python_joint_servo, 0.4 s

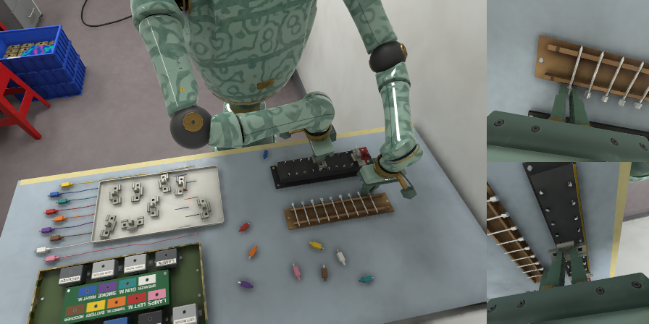R joints 67 12 -91 96 -146 85 -13, 393 59 104, 8 26 -96, -96 28 -1, 11. L joints 51 18 -57 63 78 -100 -130, 528 171 23, 0 0 -100, -26 -96 0, 8. Torso joints 384. Base. Camera 699 -335 769, -48 23 -84, 43 90 0
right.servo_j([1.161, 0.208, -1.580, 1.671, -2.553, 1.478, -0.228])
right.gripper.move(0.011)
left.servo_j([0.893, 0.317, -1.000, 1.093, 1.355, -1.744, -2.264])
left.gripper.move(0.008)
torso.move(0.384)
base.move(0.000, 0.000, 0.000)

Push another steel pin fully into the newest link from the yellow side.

right.servo_j([1.161, 0.208, -1.580, 1.672, -2.553, 1.479, -0.228])
right.gripper.move(0.000)
left.servo_j([0.905, 0.346, -0.990, 1.156, 1.399, -1.808, -2.217])
left.gripper.move(0.000)
